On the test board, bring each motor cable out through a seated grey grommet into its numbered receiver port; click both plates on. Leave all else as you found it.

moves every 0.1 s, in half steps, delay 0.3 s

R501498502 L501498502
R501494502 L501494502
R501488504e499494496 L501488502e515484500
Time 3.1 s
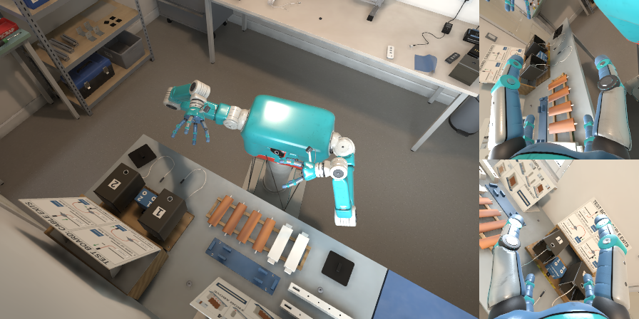C558 R453746428486531406401503516126t500427623i572500623m500572623r428500623e420778513 L553773405410541514521512597126t500573623i573500623m500427623r427500623e624815373

R501478504e499486496 L501478502e526472500
R501468504498500501500e499476498 L501470504e527464504
R501462502e500468500 L501462504498500501500e526458507
R501454502e501460502 L501454502e525450507
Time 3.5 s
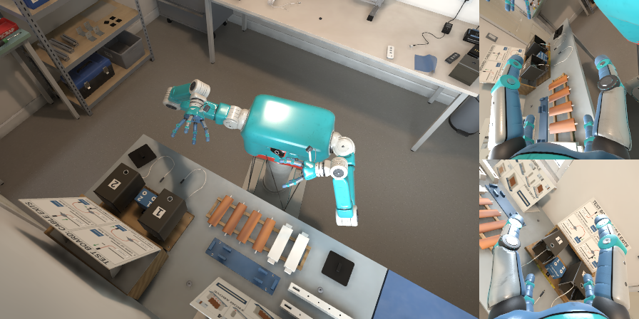C558 R453744429486531406401503516126t500427623i572500623m500572623r428500623e420777513 L553771405410541514521512597126t500573623i573500623m500427623r427500623e625814372

R501448504e503452501 L501448502e522444506
R501444502e503448503 L501446502e519442505
R501450502e501454504 L501452502e517448506
R501456502e501460504 L501456502e514456507
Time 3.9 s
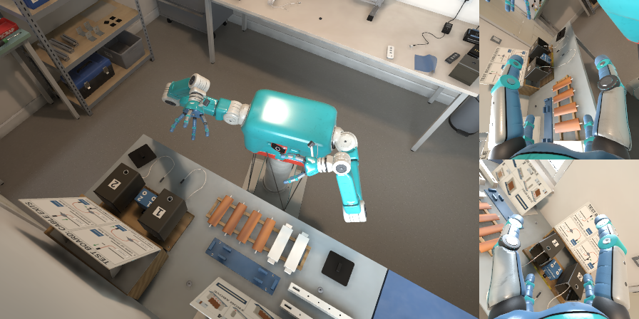C558 R453736429486531406401503516126t500427623i572500623m500572623r428500623e420770512 L553763406410541514521513597126t500573623i573500623m500427623r427500623e631804373

R499458503e502460506 L500456500e512458508
R499456503e502458506 L500456500e514456507
R501458502e501460504 L503460501e514458507
R500460500e501462504 L501460502e512460508
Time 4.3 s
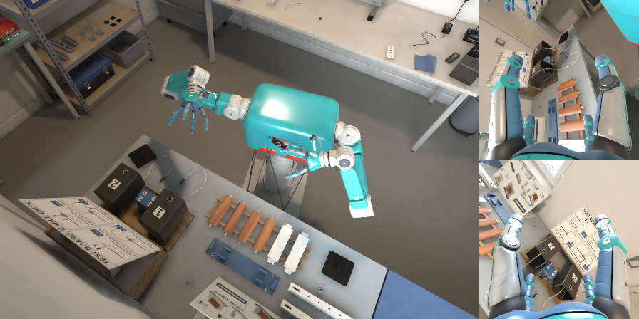C558 R453725429486531406401503516126t500427623i572500623m500572623r428500623e421760513 L553753406410541514521512597126t500573623i573500623m500427623r427500623e634792374

R500458500e501458504 L500456500e512456508
R501458502e501458504 L500458500e512456508
R501460502e501460504 L501460502e511460506
R500456500e501460504 L501458502e509456505
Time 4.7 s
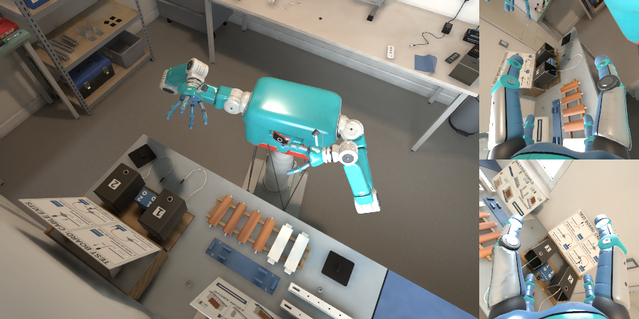C558 R453717429486531406401503516126t500427623i572500623m500572623r428500623e421751514 L553744406410541514521512597126t500573623i573500623m500427623r427500623e637783376

R500460500e501462502 L501460502e509460505
R501462502e501464502 L501462502e509462507
R501460502e501460504 L500458500e509458507
R501454502e501456504 L500454500e509454505
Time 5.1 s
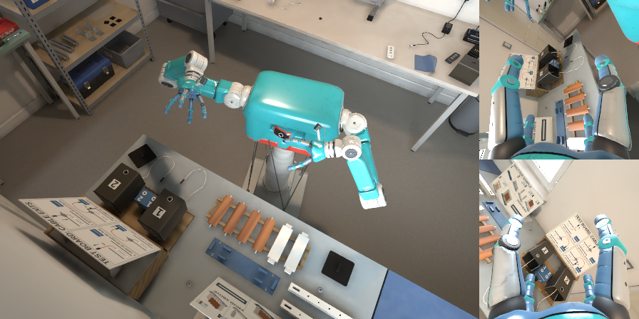C558 R453708429486531406401503516126t500427623i572500623m500572623r428500623e422742515 L553735406410541514521512597126t500573623i573500623m500427623r427500623e639773377

R501458502e501458502 L501458502e509458505
R500458500e500460500 L500460500e509458505
R500458500e500460500 L500458500e510456504
R500456500e500458500 L503456501e510454504
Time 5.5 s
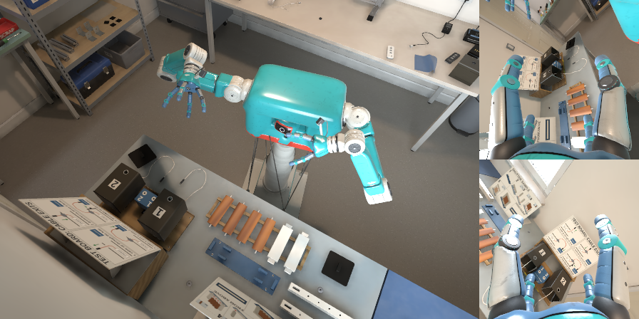C558 R453699429486531406401503516126t500427623i572500623m500572623r428500623e422733516 L553727406410541514521513597126t500573623i573500623m500427623r427500623e641764379

R501456502e500458500 L503454501e509454505
R501454502e500456500 L500454500502500499500e508452503
R501456502e500458500 L498456501e508454503
R500456500e499458498 L500456500e510452504
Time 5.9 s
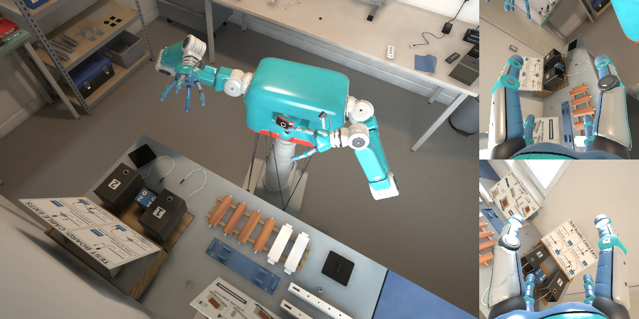C558 R453691429486531406401503516126t500427623i572500623m500572623r428500623e422724516 L553718406410541514521512597126t500573623i573500623m500427623r427500623e643754380

R500458500e499460496 L501458502e513454506
R501464502e498468494 L501464502e514460507
R501474502502500499500e498478494 L501474502e513470506
R498482501e498486494 L500484500e510480503
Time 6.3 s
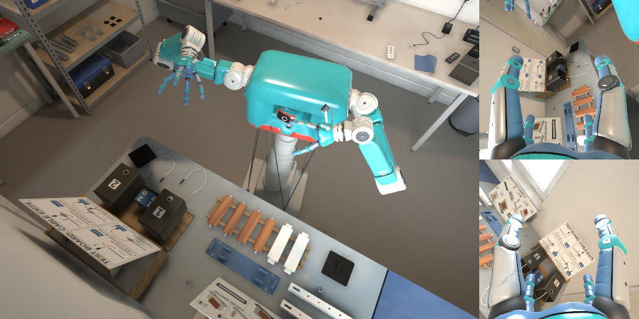C558 R453681428486531406401503516126t500427623i572500623m500572623r428500623e422714516 L553709405410541515521512597126t500573623i573500623m500427623r427500623e645744380

Re498496494 L500490500e506488500
hold
L501496502
hold
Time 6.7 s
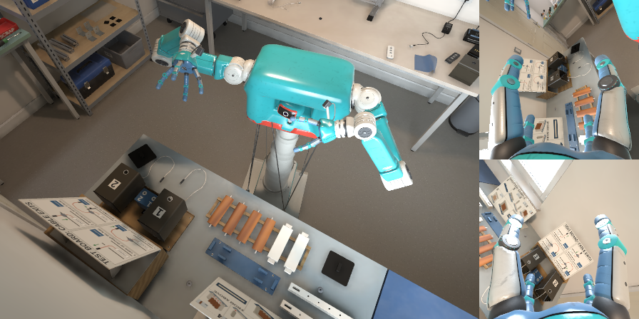C558 R452677428486532406401503516126t500427623i572500623m500572623r428500623e421709515 L553704405410541515521511597126t500573623i573500623m500427623r427500623e647737381

hold
L501496502
L500494506503502501500
L499492513508504503500e503500501
L499488520513506506500e507498501
L500482528518510508500e507498501
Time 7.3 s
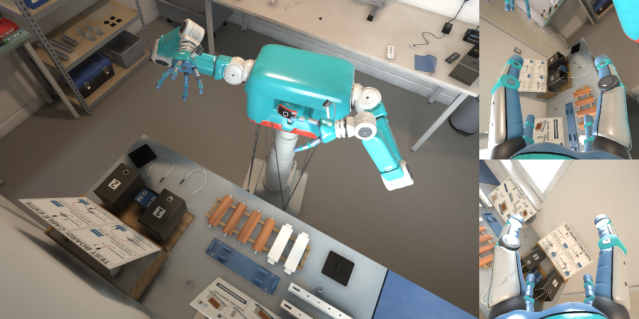C558 R452677428486532406401503516126t500427623i572500623m500572623r428500623e421709514 L553704405410541515521511597126t500573623i573500623m500427623r427500623e647736381

L499476535523514510500e507498501
L499468541530516510500e506498500
L503462544537516511500e507496501
L505454545544518513500e512498502
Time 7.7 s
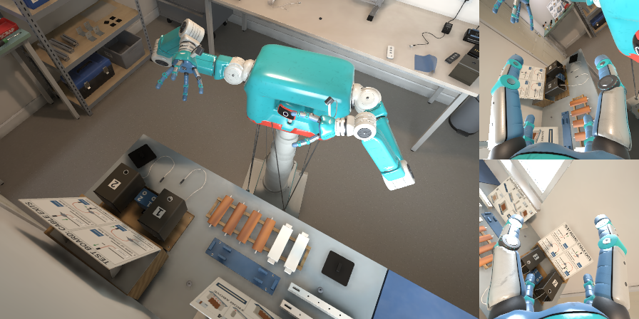C558 R452677428486532406401503516126t500427623i572500623m500572623r428500623e421709514 L553701410409535525527502596126t500573623i573500623m500427623r427500623e648736381

L508446542551518514500e514496503
L512436536559518513500e510500503
L514428529565518512500e510498503
L515420516572518514500e514496503
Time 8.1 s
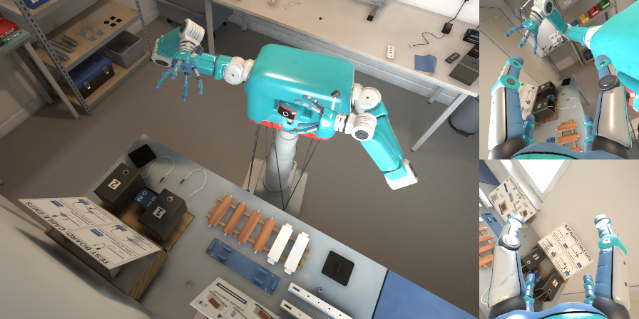C558 R452677428486532406401503516126t500427623i572500623m500572623r428500623e421709514 L554691421412514546541473587126t500573623i573500623m500427623r427500623e651734382

L516416498578514512500e517496504
L514416477584512509500e517496504
L512420454589510507500e515498505
L507428432595506505500e517498504
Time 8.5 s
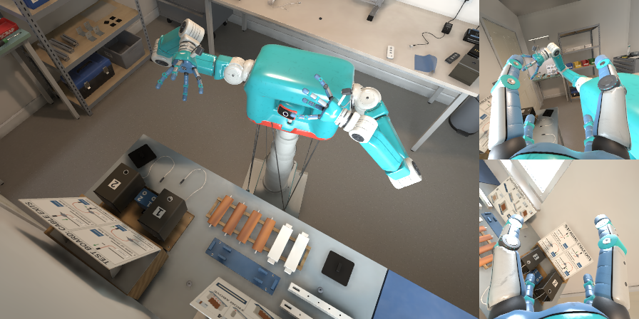C558 R452677428486532406401503516126t500427623i572500623m500572623r428500623e421709514 L557676425418483555554442561126t500573623i573500623m500427623r427500623e653733382

L504444412598502502500
L499462395599498499500
L495486379600492496500e519494505
L494512373601488494500e513496506
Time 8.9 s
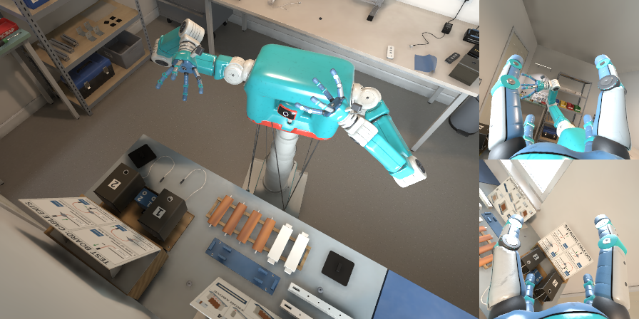C558 R452677428486532406401503516126t500427623i572500623m500572623r428500623e421709514 L559660413423448536558419509126t500573623i573500623m500427623r427500623e657732383

L493542371601486489500e517496506
L496570377600482486500e517492506
L501594385598478482500e517490506
L510612401594476477500e516490507
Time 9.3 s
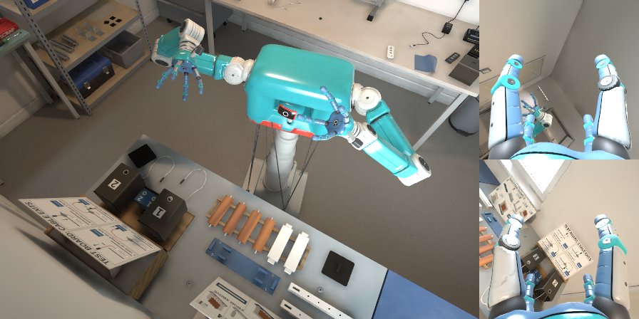C558 R452677428486532406401503516126t500427623i572500623m500572623r428500623e421709514 L558659386420442488556432453126t500573623i573500623m500427623r427500623e660731384

L520624421589474475500e516490507
L528634441584472473500e517490506
L536638462579472470500e513490506
L545630482571472467500e515490505
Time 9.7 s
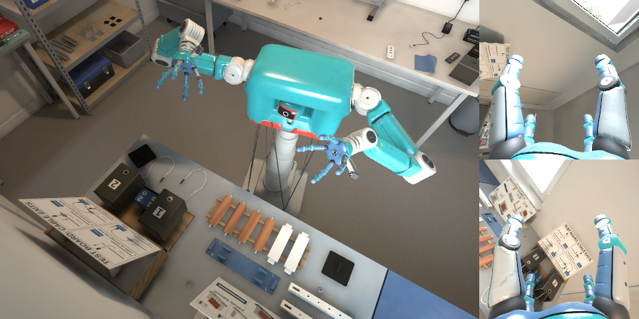C558 R452677428486532406401503516126t500427623i572500623m500572623r428500623e421709514 L558681361419479445559470425126t500573623i573500623m500427623r427500623e664729386

L552622496564474466500e513490506
L556610510560474467500e512492504
L558596520554476468500e510496503
L558580526546480469500
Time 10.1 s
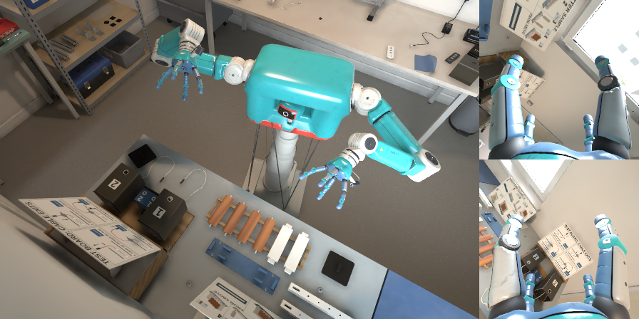C558 R452677428486532406401503516126t500427623i572500623m500572623r428500623e421709514 L568715353436537433572499430126t500573623i573500623m500427623r427500623e668727387

L555566530540482471500
L551552529534486473500
L544540528527488476500
L536530524520490481500e503502501
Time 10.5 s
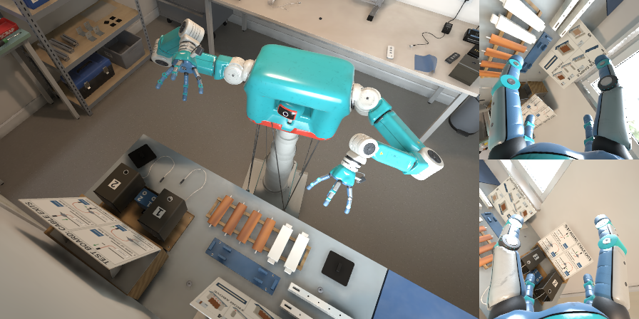C558 R452677428486532406401503516126t500427623i572500623m500572623r428500623e421709514 L579733357456569442581504442126t500573623i573500623m500427623r427500623e670726388

L527518519516494487500
L518510512511496491500
L509504507
hold
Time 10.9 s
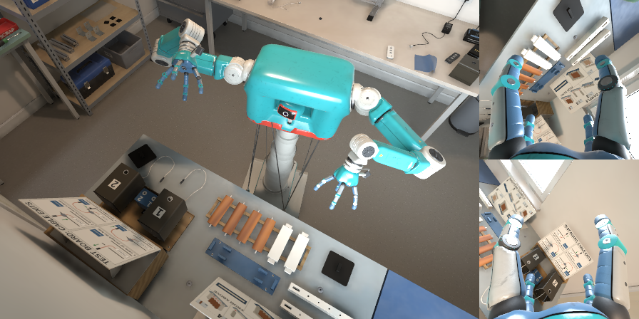C558 R452677428486532406401503516126t500427623i572500623m500572623r428500623e421709514 L588742363472584454586501450126t500573623i573500623m500427623r427500623e671725389

hold
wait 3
L500494500
hold
L501496502
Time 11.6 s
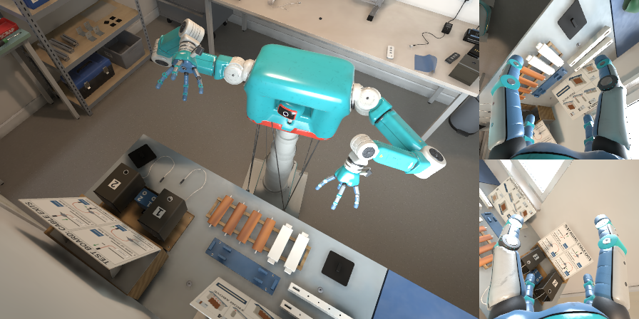C558 R452677428486532406401503516126t500427623i572500623m500572623r428500623e421709514 L590744364475587457587500451126t500573623i573500623m500427623r427500623e671725389

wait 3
R504498500
R510500498499496498500
R519502494500488494500
R530504490500482489500
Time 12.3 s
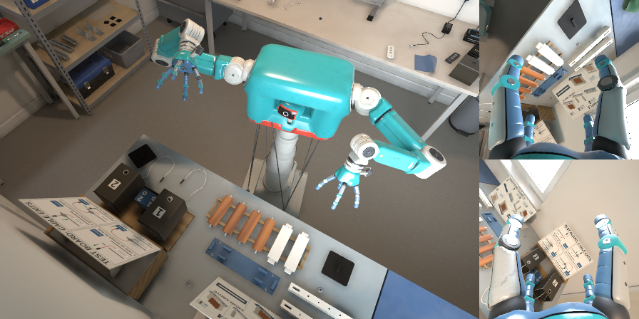C558 R452677428486532406401503516126t500427623i572500623m500572623r428500623e421709514 L590743364475587457587500451126t500573623i573500623m500427623r427500623e671724389

R541504490500478485500
R552504490498472479500
R561504491498466475500
R570500491498462468500e496514491
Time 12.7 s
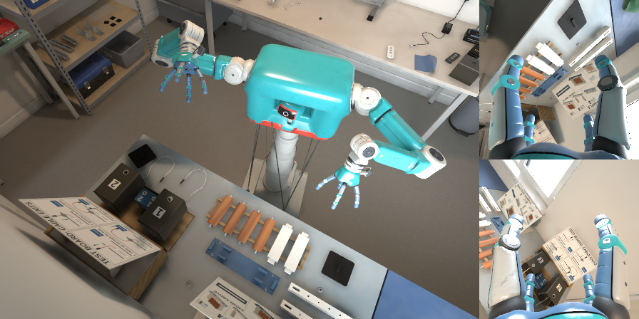C558 R457678427494532405401507508126t500427623i572500623m500572623r428500623e421709514 L590743364475587457587500451126t500573623i573500623m500427623r427500623e671725389

R577492497500460461500e496512491
R581484504499456455500e497512488
R581474508499454449500e496516484
R577464514499454444500e496516480
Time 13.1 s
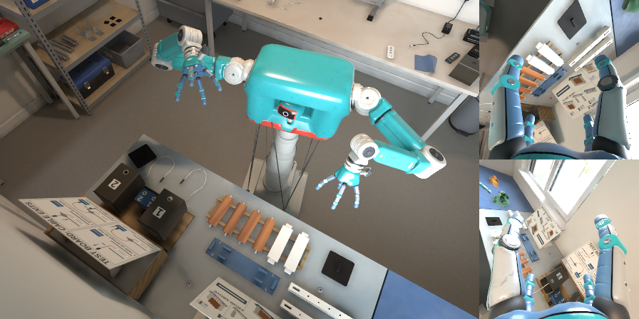C558 R472679425527529408406529482126t500427623i572500623m500572623r428500623e420712511 L590743364475587457587500451126t500573623i573500623m500427623r427500623e671724389

R568452518501454437500e497520471
R556438521503456428500e498520473
R537428517507460422500e498520473
R515422511509462416500e496520469
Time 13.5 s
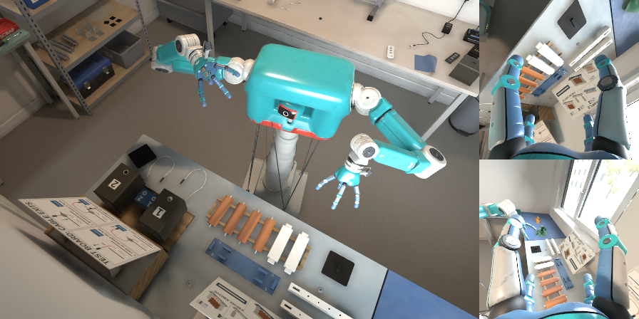C558 R488674427560514421430557457126t500427623i572500623m500572623r428500623e420714508 L590743364475587457587500451126t500573623i573500623m500427623r427500623e671724389

R494422500514466412500e498520468
R472428483522472409500e499520466
R452438466528478409500e500516468
R437456446534484409500
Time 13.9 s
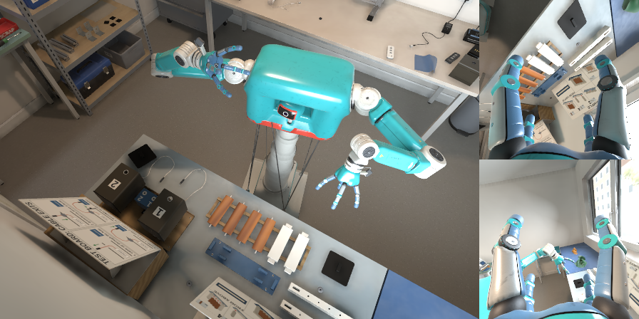C558 R497658430578476442487585448126t500427623i572500623m500572623r428500623e419717502 L590743364475587457587500451126t500573623i573500623m500427623r427500623e671724389

R428480428541490410500e503514464
R426510411549494413500e503516464
R429542399556500419500e505512464
R438572395563504425500e505506465
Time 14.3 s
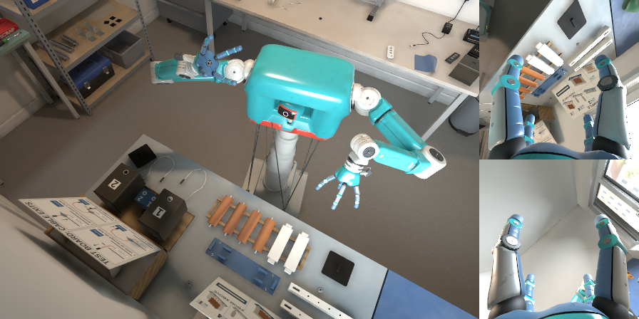C558 R487644423558440445553579469126t500427623i572500623m500572623r428500623e419720495 L590743364475587457587500451126t500573623i573500623m500427623r427500623e671724389

R453598398567506432500e505504465
R468622409571508441500e507506465
R483640425575510450500e506506467
R497650443576510459500e507498469
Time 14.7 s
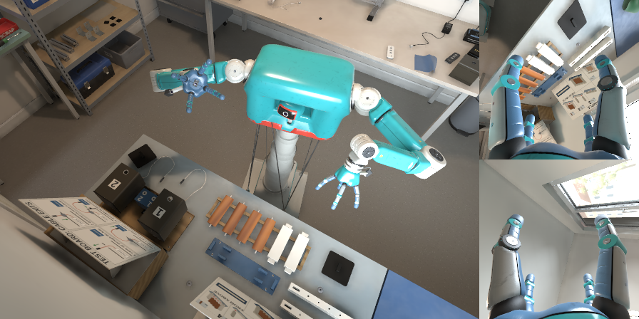C558 R472653401521444420591541495126t500427623i572500623m500572623r428500623e420723488 L590743364475587457587500451126t500573623i573500623m500427623r427500623e671725389

R509654464577510467500e507498469
R516650487576508474500e508502471
R522640506572506482500e508498473
R523630521569506489500e508496473
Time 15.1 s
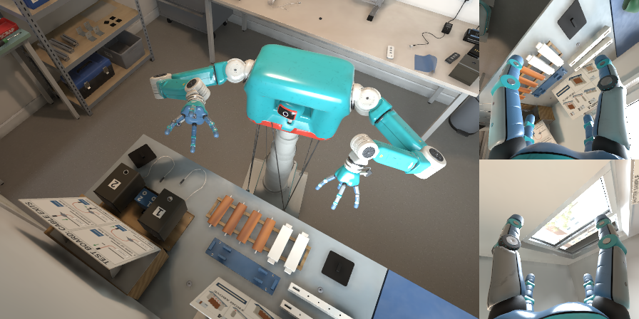C558 R467684383501491400600504501126t500427623i572500623m500572623r428500623e422725480 L590743364475587457587500451126t500573623i573500623m500427623r427500623e671725389

R524614533565504495500e508498473
R523598540559502498500
R518582545554502500500
R514564546546502503500
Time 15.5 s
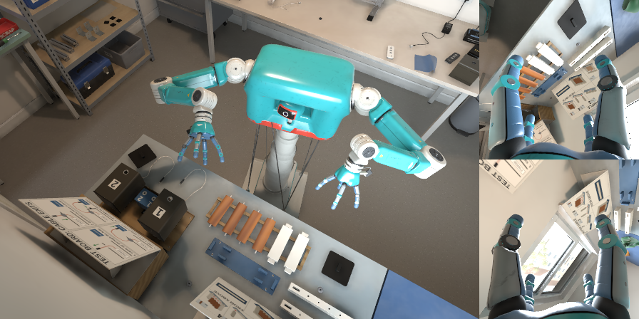C558 R471716384498543410599491493126t500427623i572500623m500572623r428500623e423725474 L590743364475587457587500451126t500573623i573500623m500427623r427500623e671724389

R511550543538500504500
R509538537532498504500
R506528530525500503500
R504516520516500502500
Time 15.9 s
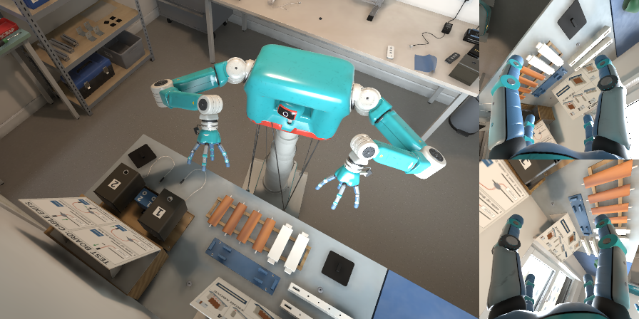C558 R475736393496575434599495488126t500427623i572500623m500572623r428500623e425724470 L590743364475587457587500451126t500573623i573500623m500427623r427500623e671725389

R503508512509500501500
hold
hold
hold
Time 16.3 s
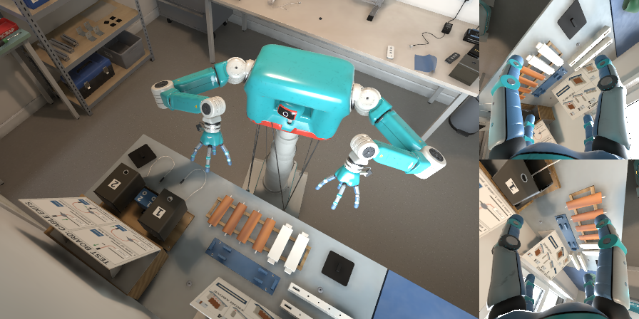C558 R476743400494586449599500488126t500427623i572500623m500572623r428500623e426724468 L590743364475587457587500451126t500573623i573500623m500427623r427500623e671725389

hold
R501496502
R501494502
hold
R501496502
hold
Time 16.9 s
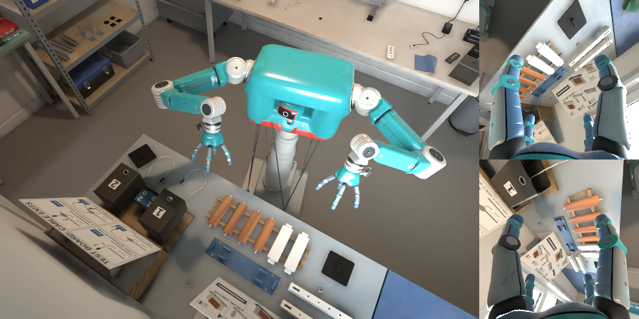C558 R476744401494587451599500488126t500427623i572500623m500572623r428500623e426724468 L590743364475587457587500451126t500573623i573500623m500427623r427500623e671725389

hold
B502500499
B510500491
R500498500 B525499477
R496500495 L495500493 B539499462
B547499454
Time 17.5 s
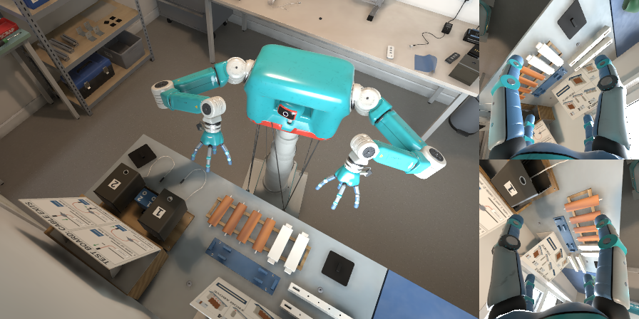C558 R476743401494587451599500488126t500427623i572500623m500572623r428500623e426723467 L590743364475587457587500451126t500573623i573500623m500427623r427500623e671725389

R499500498 B549498450
R502496506 B544497458
R499498503 L499498503 B533496478
L502496506 B518494496
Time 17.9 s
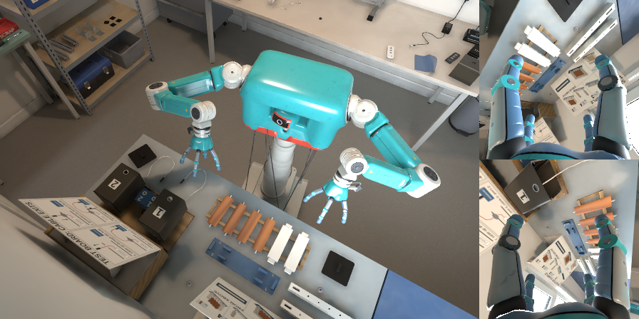C558 R463743395490587451598500479126t500427623i572500623m500572623r428500623e419723467 L573743347471587459582500443126t500573623i573500623m500427623r427500623e656725365

hold
R507492508
L501496504
hold
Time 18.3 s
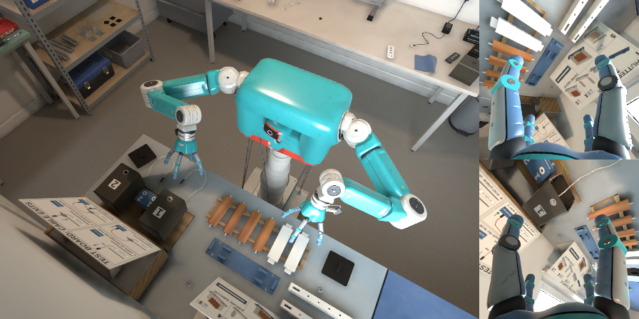C558 R450744392485587453595499469126t500427623i572500623m500572623r428500623e415723469 L555744333468587463576500435126t500573623i573500623m500427623r427500623e640725343

hold
R504496505
hold
L501498502
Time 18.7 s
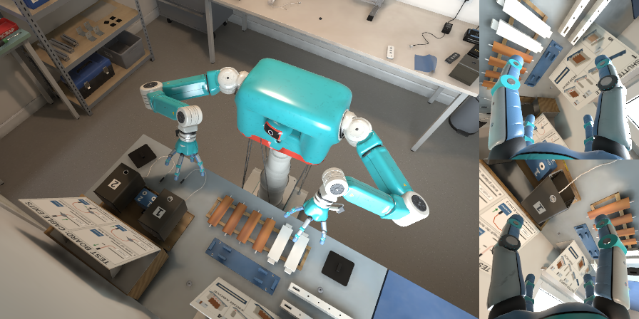C558 R451743391486587453595500470126t500427623i572500623m500572623r428500623e414723466 L557743333468587462577500436126t500573623i573500623m500427623r427500623e641725344

hold
Lt500497500i497500500m500503500r503500500 B500500500
L506506500501492502500t500489500i489500500m500511500r511500500
L512520493503484503500t500488500i488500500m500512500r512500500
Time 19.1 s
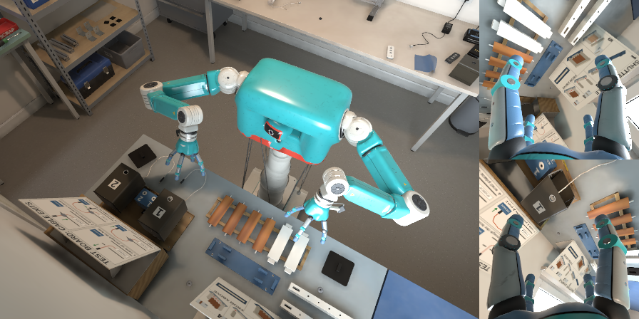C558 R452743391486587452596500471126t500427623i572500623m500572623r428500623e414723466 L557743334468587462577500436126t500573623i573500623m500427623r427500623e641725344

L520534485504476505500t500490500i489500500m500511500r511500500
L525540481504470505500t500493500i489500500m500511500r511500500
L526544483504466505500t500494500i489500500m500511500r511500500
L526546483507466506500t500495500i489500500m500511500r511500500
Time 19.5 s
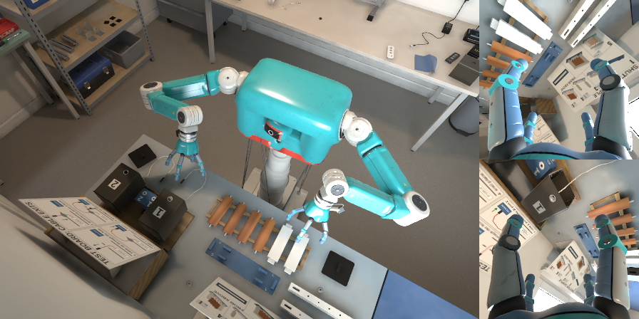C558 R452743391486587453596500470126t500427623i572500623m500572623r428500623e414723466 L558746333469587461580502440114t500564623i564500624m500436624r436500624e642726344

L527546481507466506500t500495500i489500500m500511500r511500500
L527546481505466507500t500493500i489500500m500511500r511500500
L525546481505466507500t500492500i489500500m500511500r511500500
L527544481505466507500t500491500i488500500m500512500r512500500
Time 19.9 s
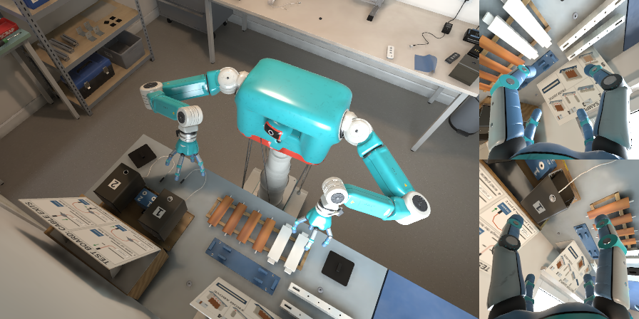C558 R452743391486587453596500470126t500427623i572500623m500572623r428500623e414723466 L563755329475587458592508461093t500555624i551500623m500449623r449500623e646731347

L527544481506466504500t500491500i488500500m500512500r512500500
L527546481506466504500t500491500i487500500m500513500r513500500
L527550481507466506500t500488500i494500500m500506500r506500500
L530554477509468505500t500488500i494500500m500506500r506500500
